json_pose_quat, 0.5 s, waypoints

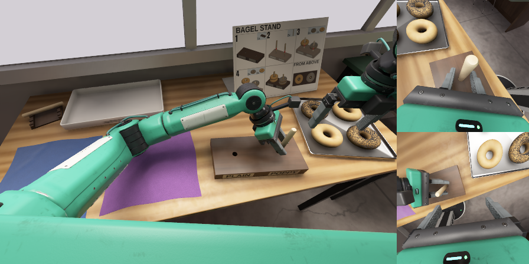R 416 -334 214, 0 1 -100, 0 -100 -1, 110. L 437 -260 72, -28 -65 -71, -92 39 0, 37. Base. Camera 129 0 540, 60 3 -80, 4 -100 0
{"right": {"position": [0.416, -0.334, 0.214], "rotation": [0.004, -1.000, 0.000, 0.002], "gripper": 0.110}, "left": {"position": [0.437, -0.260, 0.072], "rotation": [0.318, 0.509, -0.772, 0.208], "gripper": 0.037}, "base": [0.000, 0.000, 0.000]}

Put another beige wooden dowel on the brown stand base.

{"right": {"position": [0.417, -0.333, 0.214]}, "left": {"position": [0.447, -0.237, 0.086], "rotation": [0.322, 0.512, -0.769, 0.206], "gripper": 0.038}}
